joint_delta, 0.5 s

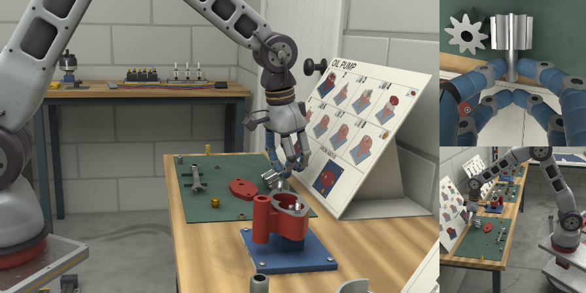R joints 51 24 103 4 41 -105, 693 -450 44, 17 -13 -98, 63 78 0, 8, tips 19 -12 146, 18 11 146, -18 5 146, -18 -7 146. Torso joints 231. Camera -215 -723 343, 87 42 -26, 44 -90 2

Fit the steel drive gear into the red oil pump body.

R505469526501506494492t500505498i500492497m500493497r500506497
